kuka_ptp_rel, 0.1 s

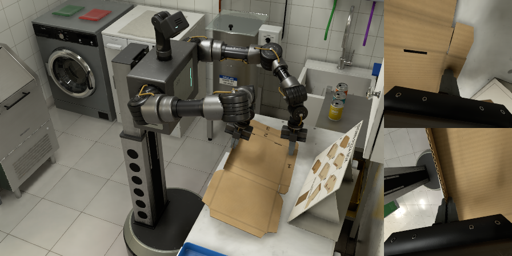R joints 106 5 -111 114 -62 20 -74, 374 -44 91, -22 0 -97, 97 3 -22, 2. L joints 93 9 -113 68 -58 16 66, 615 76 16, 1 -21 -98, 100 5 0, 0. Torso joints 728. Base. Camera 747 -1413 1290, -30 73 -61, 93 36 -3

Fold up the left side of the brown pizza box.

R: PTP_REL {A1 0.98, A2 0.13, A3 -0.16, A4 -3.74, A5 -0.92, A6 5.69, A7 -3.69}
R: GRIP(0.3)
L: GRIP(0.1)
